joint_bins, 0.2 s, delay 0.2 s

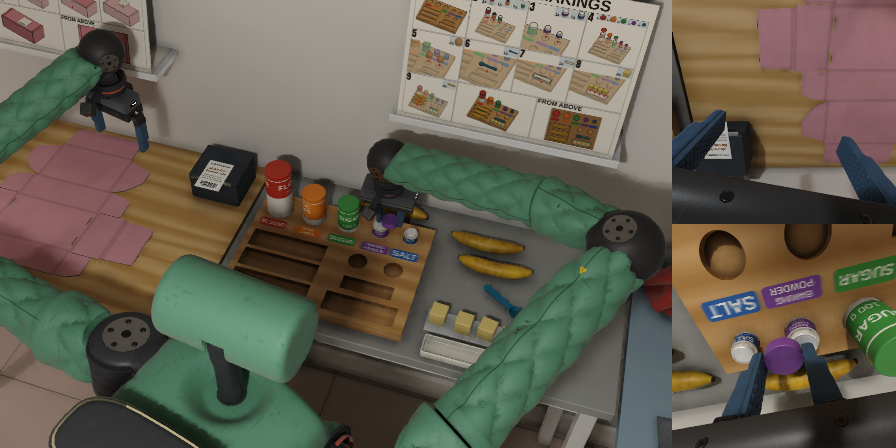R joints 116 21 -109 109 99 -70 72, 699 83 89, 19 4 -98, -22 97 -1, 35. L joints 83 95 -53 118 105 -115 27, 480 618 243, 0 0 -100, 0 100 0, 110. Torso joints 461. Camera -393 -442 1359, 58 35 -73, 52 -85 1

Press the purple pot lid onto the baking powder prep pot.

128 127 128 127 128 129 129 59 128 128 128 128 128 128 128 255 128
